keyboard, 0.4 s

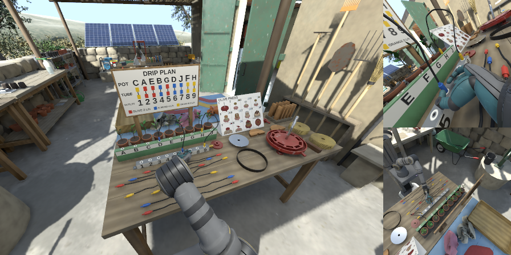R -60 616 628, -47 22 85, 88 5 48, 13, tips 16 21 90, 15 56 91, 5 37 56. Base. Head -20 34. Camera 1512, 0 57 82, 100 0 0

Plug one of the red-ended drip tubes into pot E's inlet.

> a54 r34 s68 k12 q12 l5 x2 index 0 -1 1 middle 0 0 3
